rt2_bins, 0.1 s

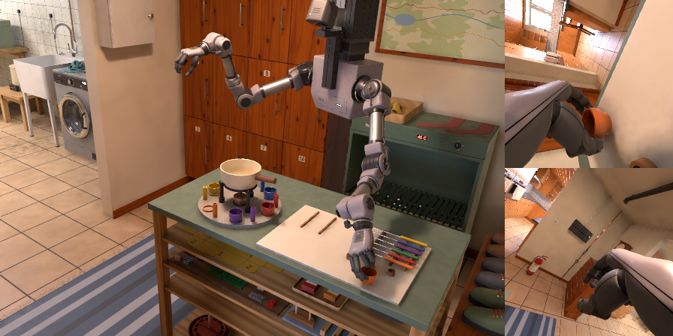R 644 -405 500, 46 -2 -89, 89 9 45, 30, tips 15 25 125, 22 69 125, 5 70 125, -11 40 66, -27 38 59. L 545 706 45, -15 55 -82, -96 -27 0, 50, tips 15 -14 124, 23 -78 125, 5 -79 125, -11 -40 62, -27 -38 56. Base. Camera 1543 1439 931, -53 -74 -41, -82 57 3

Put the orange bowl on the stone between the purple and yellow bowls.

0 128 128 128 128 128 128 176 128 128 128 128 128 128 128 128 128 128 128 128 128 128 128 128 128 132 128 128 128 161 128 128 128 128 128 128 128 128 128 128 128 127 128 128 128 128 128 128
